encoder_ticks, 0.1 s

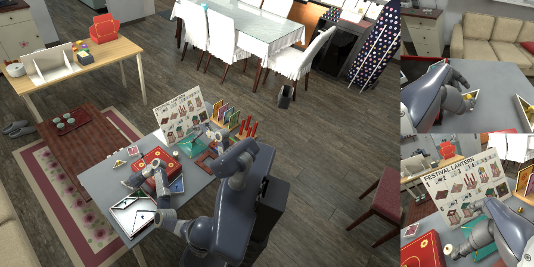R joints 62 18 -12 131 28 -91 51, 419 -405 206, 69 33 -64, 43 -90 -1, 96, tips 15 -12 123, 21 106 124, 4 106 125, -13 107 122, -28 104 102. L joints -23 54 -40 48 -24 -93 145, 650 -17 65, 69 -10 -72, -14 -99 0, 13, tips 15 -28 124, 15 -67 126, 7 -44 74, -10 -40 66, -22 -39 59. Torso joints 535. Base. Camera -6 542 1315, 25 -64 -73, -91 -42 5
2749,2254,1907,3534,2367,1007,2626,96,15,-12,123,21,106,124,4,106,125,-13,107,122,-28,104,102,1790,2663,1598,2594,1776,993,3696,13,15,-28,124,15,-67,126,7,-44,74,-10,-40,66,-22,-39,59,535,0,0,2048

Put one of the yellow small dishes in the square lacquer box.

2749,2255,1907,3534,2367,1007,2626,96,15,-12,123,21,106,124,4,106,125,-13,107,122,-28,104,102,1787,2659,1597,2587,1775,1000,3703,13,15,-28,124,15,-67,126,6,-44,74,-10,-40,65,-22,-39,59,535,0,0,2048
